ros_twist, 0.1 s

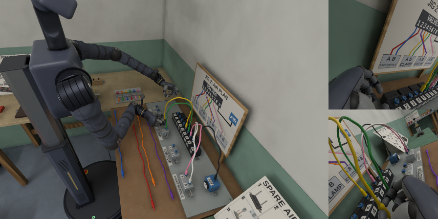R 507 -110 98, 91 -24 -34, -22 -97 8, 0, tips 18 35 107, 19 55 108, 7 44 63, -10 43 56, -22 42 51. L 625 34 145, -28 -81 -52, -92 38 -11, 10, tips 17 -29 106, 17 -65 108, 6 -43 74, -10 -41 66, -21 -39 60. Base. Camera 97 -815 843, 38 68 -63, 89 -46 4

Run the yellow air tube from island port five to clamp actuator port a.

right_twist: {linear: {x: 0.003, y: -0.002, z: -0.031}, angular: {x: 0.00, y: 0.00, z: 0.00}}
right_gripper: {position: 0.000}
right_thumb: {thumb_x: 0.000, thumb_y: 0.000, thumb_z: 0.000}
right_index: {index_x: 0.000, index_y: 0.000, index_z: 0.000}
right_middle: {middle_x: 0.000, middle_y: 0.000, middle_z: 0.000}
right_ring: {ring_x: 0.000, ring_y: 0.000, ring_z: 0.000}
right_little: {little_x: 0.000, little_y: 0.000, little_z: 0.000}
left_twist: {linear: {x: 0.000, y: 0.000, z: 0.000}, angular: {x: 0.00, y: 0.00, z: 0.00}}
left_gripper: {position: 0.010}
left_thumb: {thumb_x: 0.000, thumb_y: 0.000, thumb_z: 0.000}
left_index: {index_x: 0.000, index_y: 0.000, index_z: 0.000}
left_middle: {middle_x: 0.000, middle_y: 0.000, middle_z: 0.000}
left_ring: {ring_x: 0.000, ring_y: 0.000, ring_z: 0.000}
left_little: {little_x: 0.000, little_y: 0.000, little_z: 0.000}
cmd_vel: {linear: {x: 0.000, y: 0.000}, angular: {z: 0.00}}
